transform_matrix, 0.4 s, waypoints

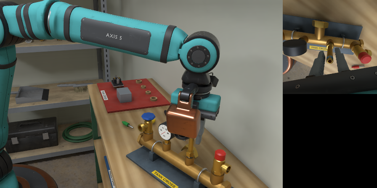R 768 -305 147, -1 0 -100, 83 -55 -1, 26. Camera 581 -829 494, 10 92 -39, 99 -11 0
matrix: 0.551 0.834 -0.006 0.768 0.834 -0.551 0.003 -0.305 -0.001 -0.007 -1.000 0.147; gripper: 0.026

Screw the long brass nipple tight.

matrix: -0.414 0.910 0.001 0.767 0.910 0.414 -0.001 -0.305 -0.001 0.000 -1.000 0.146
